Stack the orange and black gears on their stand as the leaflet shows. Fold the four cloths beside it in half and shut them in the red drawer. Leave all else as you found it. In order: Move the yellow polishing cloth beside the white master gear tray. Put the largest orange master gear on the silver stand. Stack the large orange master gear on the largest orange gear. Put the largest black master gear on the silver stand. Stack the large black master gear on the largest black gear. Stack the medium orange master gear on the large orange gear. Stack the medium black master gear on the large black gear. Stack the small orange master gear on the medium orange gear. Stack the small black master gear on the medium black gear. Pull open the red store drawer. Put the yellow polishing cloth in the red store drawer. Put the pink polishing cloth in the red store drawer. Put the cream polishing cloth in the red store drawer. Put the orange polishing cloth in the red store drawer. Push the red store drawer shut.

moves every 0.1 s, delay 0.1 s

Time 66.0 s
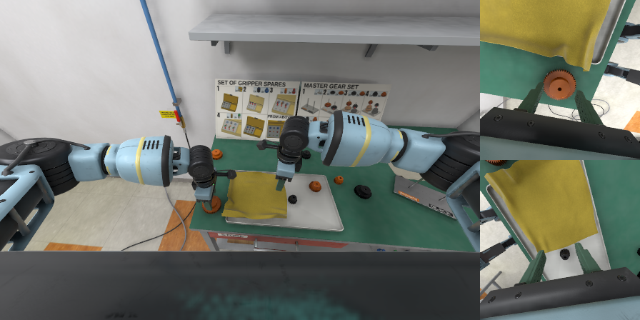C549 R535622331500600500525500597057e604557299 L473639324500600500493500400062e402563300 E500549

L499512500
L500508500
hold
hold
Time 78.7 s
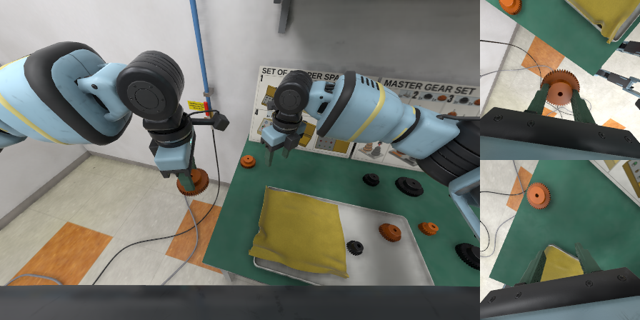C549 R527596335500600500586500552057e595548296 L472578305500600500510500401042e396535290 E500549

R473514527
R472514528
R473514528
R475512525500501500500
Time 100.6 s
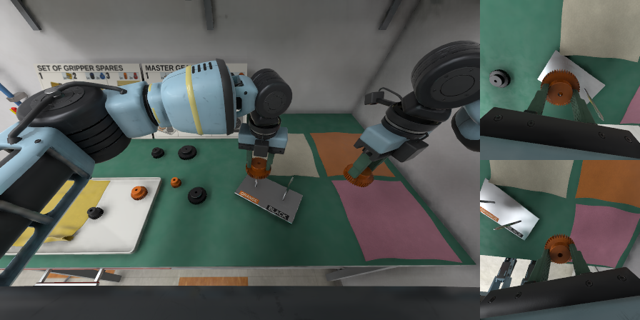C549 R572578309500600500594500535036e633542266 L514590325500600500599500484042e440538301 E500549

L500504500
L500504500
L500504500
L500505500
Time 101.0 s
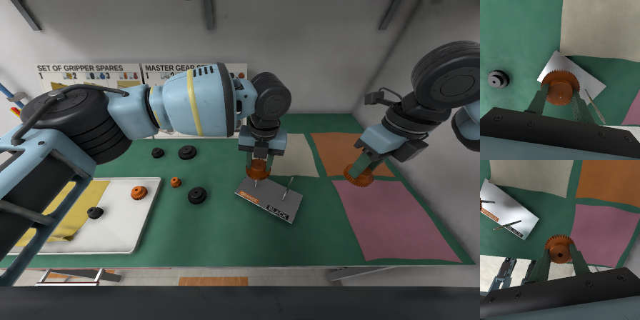C549 R572578309500600500594500535036e633542266 L514592325500600500599500483042e440539301 E500549

L500506500e498500499
L500505500
L499505500
L499506500
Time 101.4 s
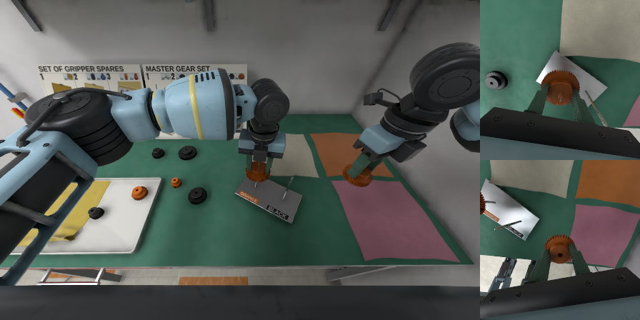C549 R572578310500600500594500535036e633543266 L514595325500600500599500483042e440540302 E500549

L500505500
L500505500
L500505500
L500505500
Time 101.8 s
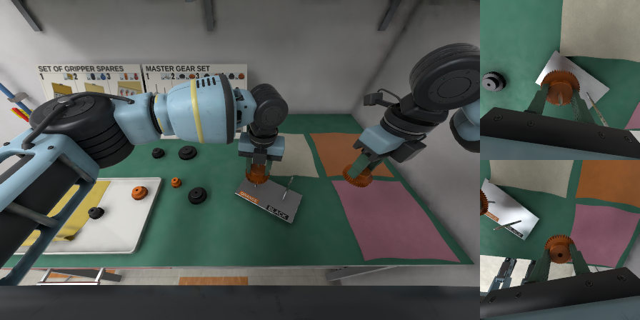C549 R572578310500600500594500535036e633543266 L514598326500600500599500483042e440541302 E500549

L500505500
L500505500
L500505500
L500505500
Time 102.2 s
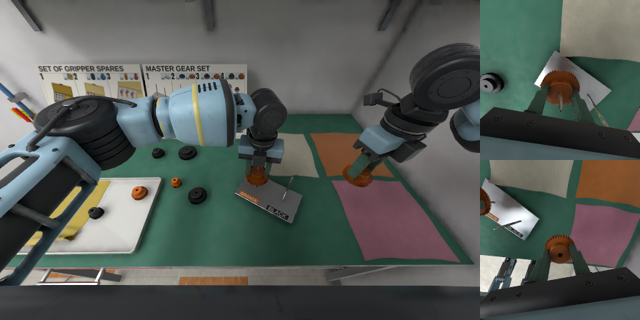C549 R572578310500600500594500535036e633543266 L514600326500600500599500483042e440543302 E500549

L500505500
L500505500
L500505500
L500505500
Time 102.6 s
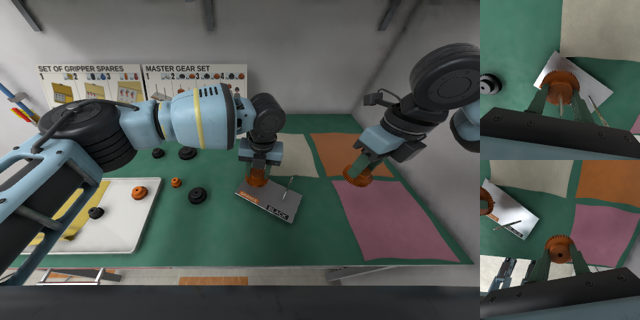C549 R572578310500600500594500535036e633543266 L514602326500600500599500483042e440544302 E500549

L500505499
L500505499
L500505500
L500504500
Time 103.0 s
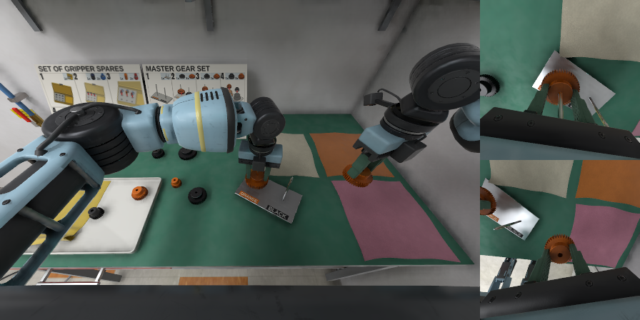C549 R572578310500600500594500535036e633543266 L514605325500600500599500484042e440545302 E500549

L500503500
L500502500
hold
hold
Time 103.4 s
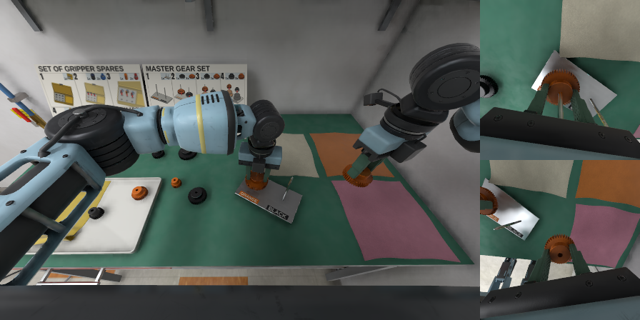C549 R572578310500600500594500535036e633543266 L514606326500600500599500483042e440546302 E500549

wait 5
L500500500500500500520
hold
hold
hold
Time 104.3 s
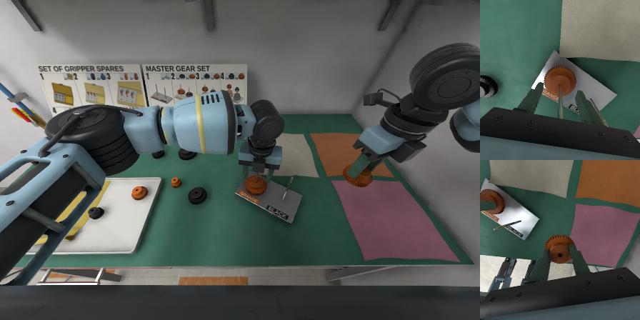C549 R572578310500600500594500535036e633543266 L514606326500600500599500483062e440546302 E500549

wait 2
L499495500
L499488500
L500478500
L500470500e499481500
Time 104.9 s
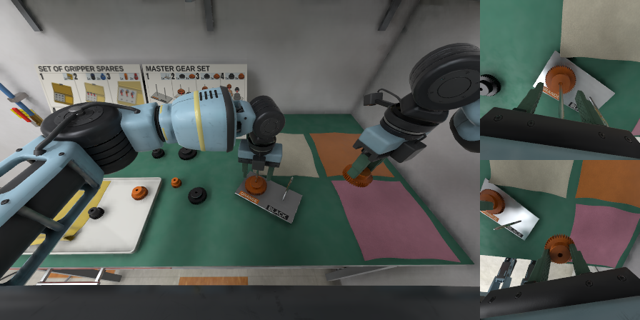C549 R572578310500600500594500535036e633543266 L514603326500600500599500484062e440545302 E500549

L499463501e497477499
L496461503e497479499
L489467507e493484499
L481477511e486489499
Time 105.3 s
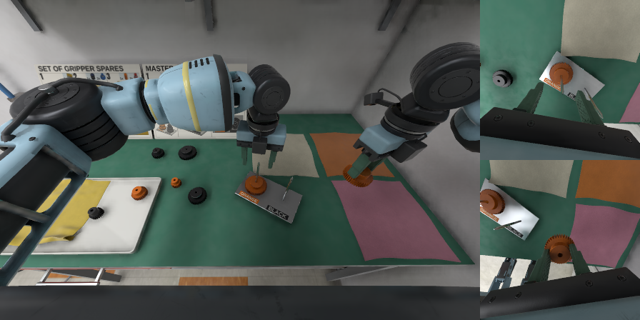C549 R572578310500600500594500535036e633542266 L512587326500600500599500483062e439536301 E500549

L472488516e479494499
L466498520e473500498
L462503523e473503498
L461506523500500500500e473503497
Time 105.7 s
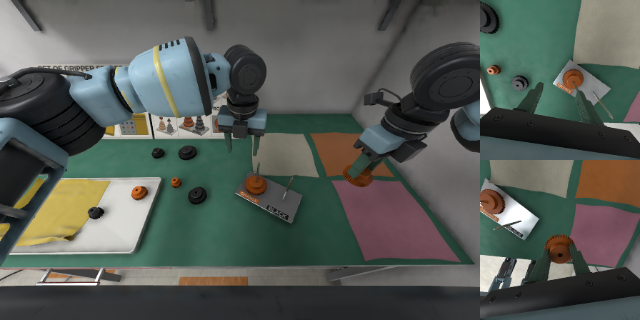C549 R572578310500600500594500535036e633543266 L500583333500600500599500483062e431534301 E500549

L460508523
L461510524
L462514524
L463515524
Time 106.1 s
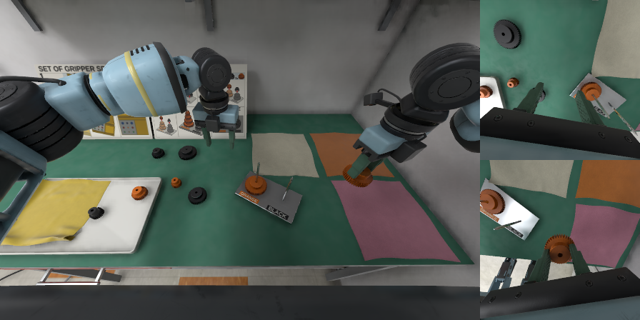C549 R572578310500600500594500535036e633543266 L483587344500600500599500483062e420536300 E500549

L463517523
L463517523
L463518523
L463517524e491506497
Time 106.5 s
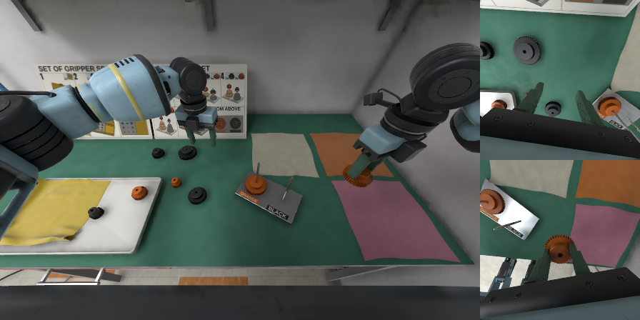C549 R572578310500600500594500535036e633543266 L467594354500600499599500483062e413541298 E500549

L463517524501500500500e493505498
L464516523
L468516521
L473513518
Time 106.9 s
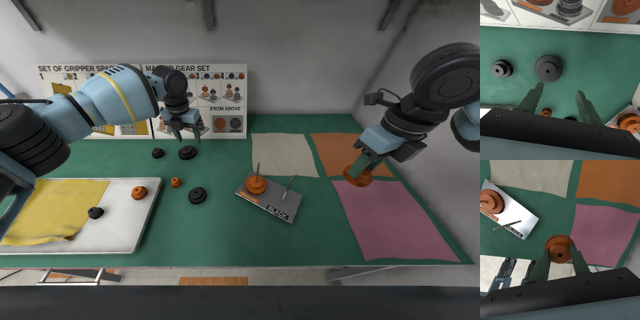C549 R572578310500600500594500535036e633543266 L451601363501600500599499483062e410544297 E500549

L481509513
L487506508
L494503504
hold
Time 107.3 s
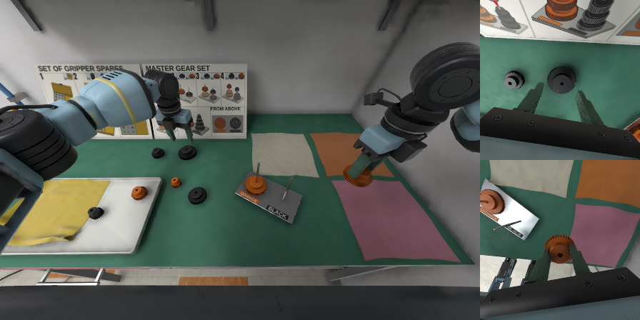C549 R572578310500600500594500535036e633543266 L443605368501600500599499483062e411546297 E500549

hold
hold
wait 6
L500502500
L501505500
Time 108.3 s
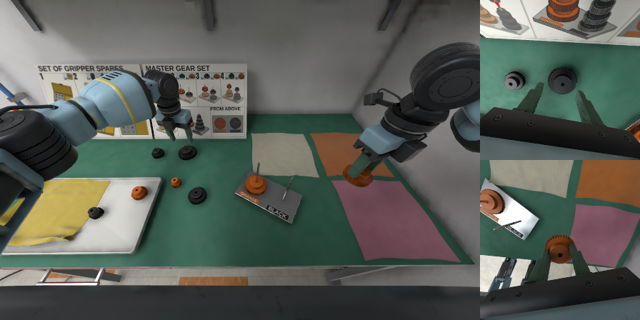C549 R572578310500600500594500535036e633543266 L443605368500600500599500483062e412547298 E500549

L501510499
L502513499
L502517498
L502518498
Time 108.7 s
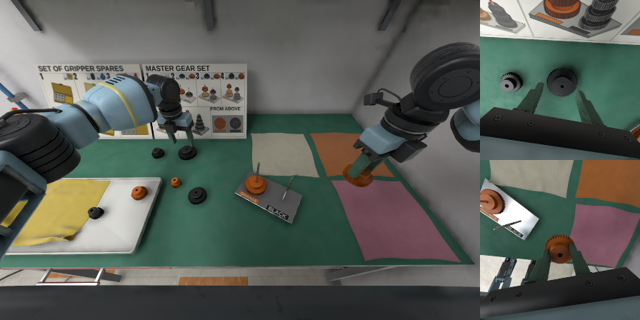C549 R572578310500600500594500535036e633543266 L444608368501600500599500483062e412549297 E500549

L502518498
L502515499
L502511499
L501507500
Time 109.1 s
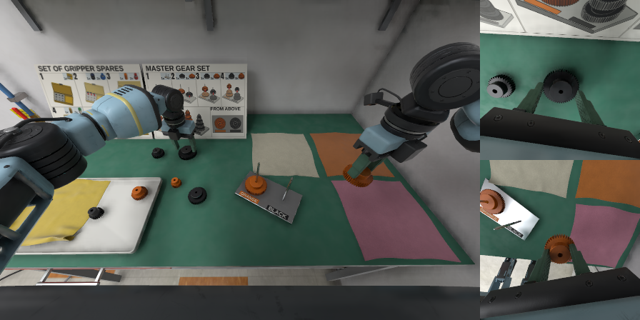C549 R572578310500600500594500535036e633543266 L445616368500600500599500483062e412552297 E500549

hold
L500501500
hold
hold
L500500500499501500460
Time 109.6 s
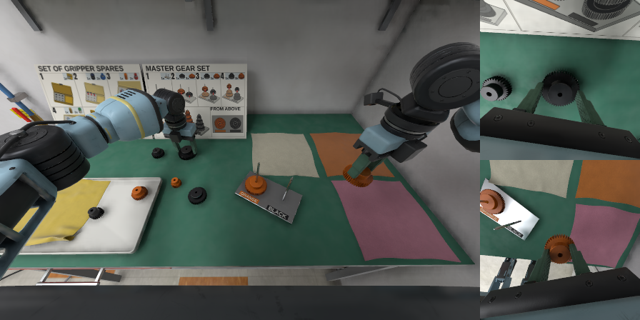C549 R572578310500600500594500535036e633543266 L445618368500600500599500483062e413553297 E500549

L500500500499501500460
L500500500500500500460
L500500500500500500460
L500500500500500500490
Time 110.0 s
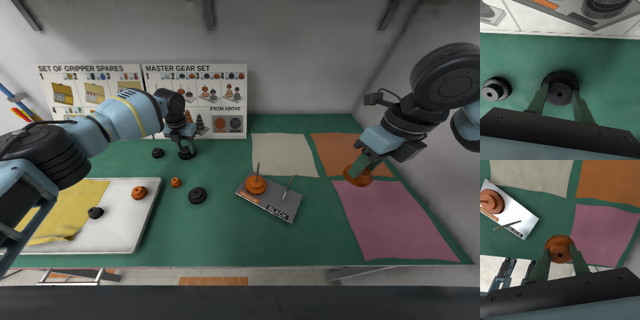C549 R572578310500600500594500535036e632543266 L445618367500600499598500483043e413553297 E500549

L500500500500500500490
L500500500500500500490
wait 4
R500500502 L500494500e499493500
R501500504 L501487500
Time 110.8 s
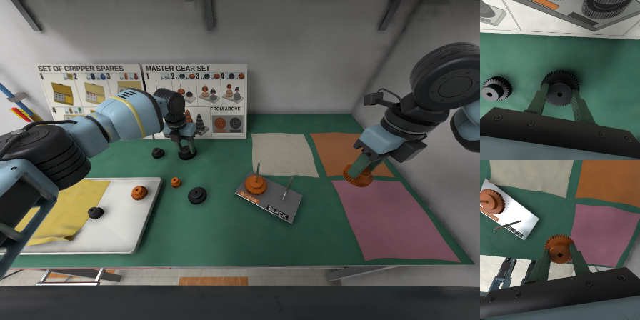C549 R572578310500600500594500535036e633543266 L445618367500600499598500483043e413553297 E500549

R502500506 L502477499501499500500
R503500508 L503471497
R503500511 L508464493
R503500513 L514464487
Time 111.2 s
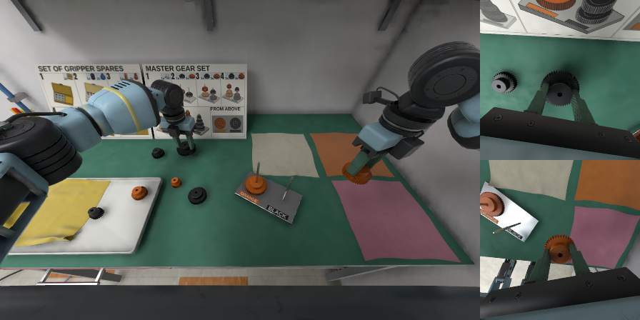C549 R572578312500600500594501535036e632543267 L446609367500600500599500483043e411549297 E500549

R503501513 L521467481
R503501513 L526470476e494482498
R503500514 L529472474
R503499514 L530472473
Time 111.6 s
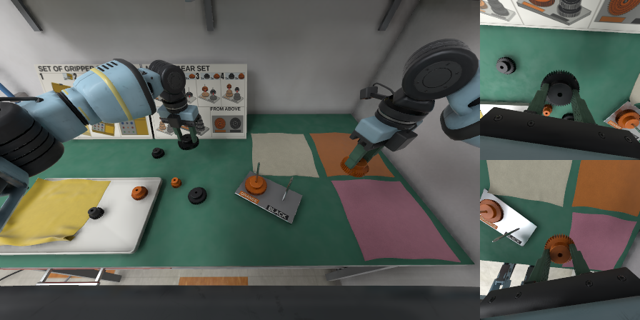C549 R574579318500600500594501535036e630543269 L454595359500600501599500483043e408541296 E500549

R503500513 L531473473
R503501513 L531474473
R504500513 L532477473
R504500514 L533480473
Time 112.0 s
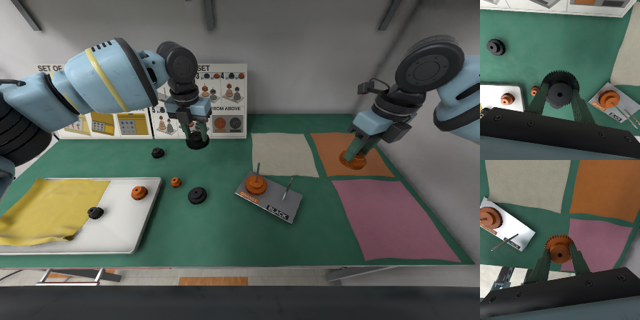C549 R575579323500600500594500535036e629543271 L467583348500600501599500483043e409535296 E500549

R503500514 L535487474e516490504
R503500513 L538492475e521490505
R503500513 L540496475
R503500514 L541500475
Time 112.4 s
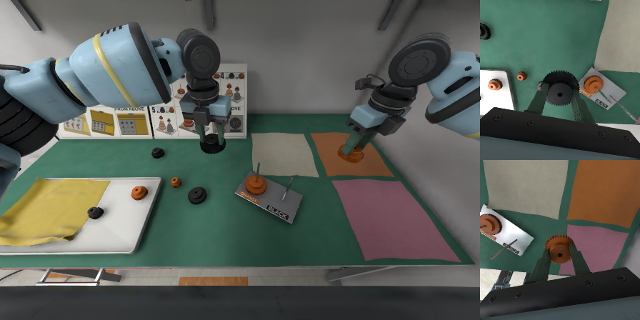C549 R577579329500600500594500535036e626543274 L482577337500600501599500483043e416531298 E500549

R503501514 L541502475
R504500514 L542501476
R503500513 L542500476
R503500513500501500500 L541501476e534497502
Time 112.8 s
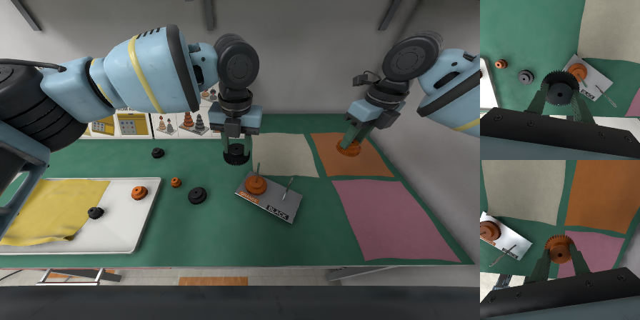C549 R578579335500600500594500535036e624543276 L500578326500600500599500483043e427531300 E500549

R503500512 L536501478e530494500
R502500510 L531500482500500500500
R502500507 L522500487
R501499505 L514500491
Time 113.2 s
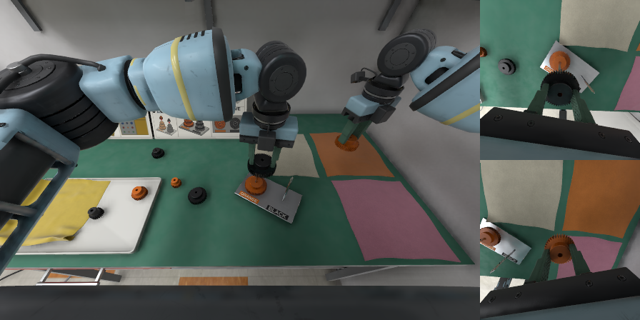C549 R579579340500600499594501534036e621543279 L516578317499600500599501483043e440530301 E500549

L507500496
hold
hold
hold
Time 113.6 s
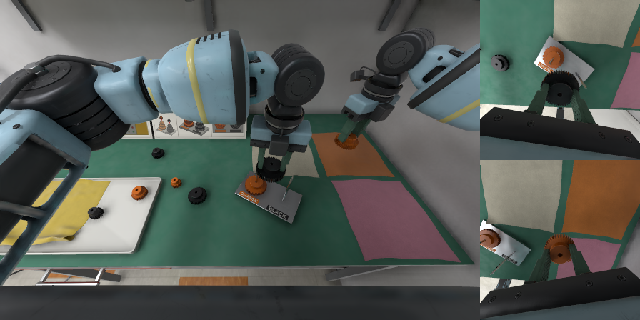C549 R579579342500600500594500535036e621543280 L520578315500600500599500483043e444530300 E500549

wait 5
L503500499
L506500499
L511501498
L516502498
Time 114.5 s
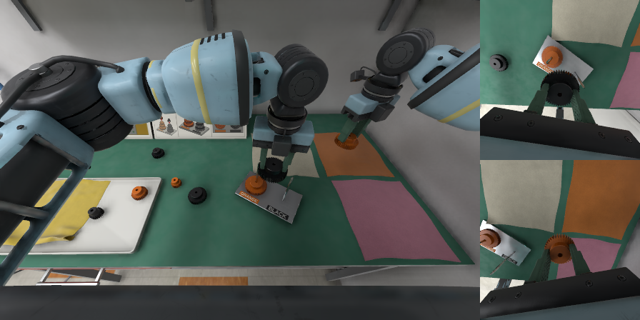C549 R579579342500600500594500535036e621543279 L522579314500600500599500483043e445530300 E500549

L520502498
L522503497
L521503497
L518502497
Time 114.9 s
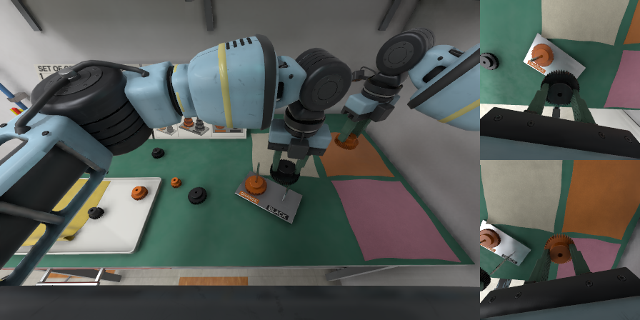C549 R579579342500600500594500535036e621543279 L530580313499600500599501483043e453531299 E500549

R500500500 L513501498500500499500
L508501499
hold
L501500500
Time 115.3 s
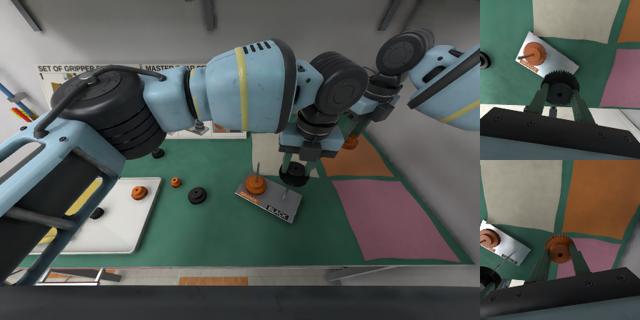C549 R579579342500600500594500535036e621543279 L535581313500600500599500483043e459531298 E500549

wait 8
L500500500
L500501500
L500503500
L500504499
L500505499
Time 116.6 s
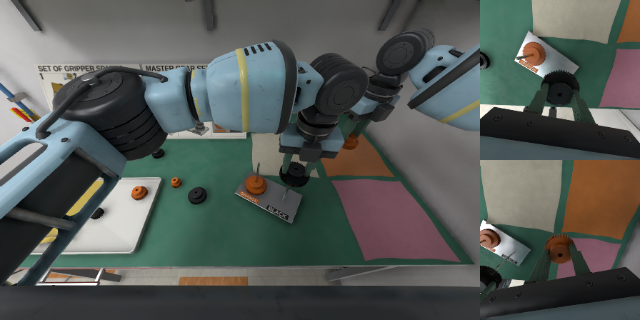C549 R579579342500600500594500535036e621543279 L535581313500600500599500483043e459532298 E500549

L500505500
L500505500
L500505500
L500506500
